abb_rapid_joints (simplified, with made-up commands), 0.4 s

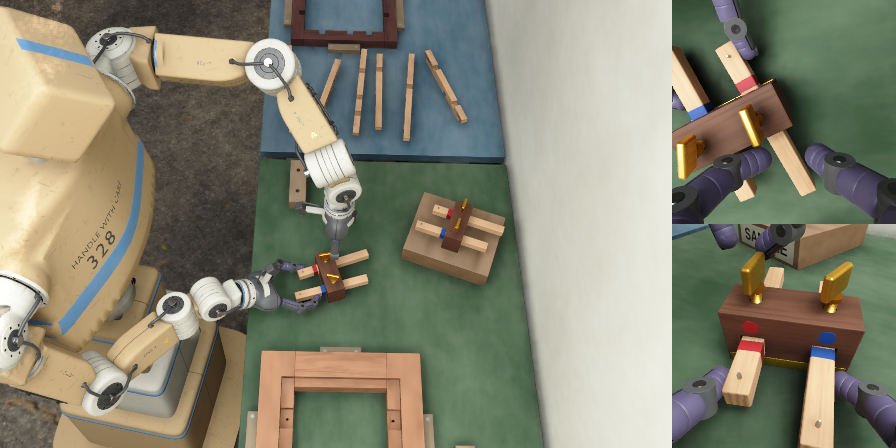R joints 14 -4 -63 78 20 -29 102, 420 112 25, 71 53 -46, 60 -80 0, 63, tips 0 -42 146, 0 38 146. L joints 98 9 -123 69 -62 19 67, 468 184 90, 0 0 -100, -8 100 0, 22, tips 0 22 146, 0 -16 145. Torso joints 593. Base. Camera 582 -612 1495, -8 51 -85, 98 20 3
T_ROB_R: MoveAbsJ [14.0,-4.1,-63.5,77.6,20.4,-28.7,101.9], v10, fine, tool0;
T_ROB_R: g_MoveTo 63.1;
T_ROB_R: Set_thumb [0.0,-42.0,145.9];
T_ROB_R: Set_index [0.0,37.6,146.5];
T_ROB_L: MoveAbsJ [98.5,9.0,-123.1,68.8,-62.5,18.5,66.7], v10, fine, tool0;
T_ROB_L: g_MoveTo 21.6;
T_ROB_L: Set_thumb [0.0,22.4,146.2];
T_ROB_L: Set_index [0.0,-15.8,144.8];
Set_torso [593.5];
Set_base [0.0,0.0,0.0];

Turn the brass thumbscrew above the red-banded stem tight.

T_ROB_R: MoveAbsJ [14.1,-4.1,-63.4,77.6,20.3,-28.6,102.0], v10, fine, tool0;
T_ROB_R: g_MoveTo 48.5;
T_ROB_R: Set_thumb [0.0,-28.3,144.2];
T_ROB_R: Set_index [0.0,16.0,141.6];
T_ROB_L: MoveAbsJ [99.2,9.3,-120.6,74.1,-63.8,16.0,70.8], v60, fine, tool0;
T_ROB_L: g_MoveTo 29.1;
T_ROB_L: Set_thumb [0.0,23.0,145.9];
T_ROB_L: Set_index [0.0,-22.7,146.5];
Set_base [0.1,0.0,0.0];
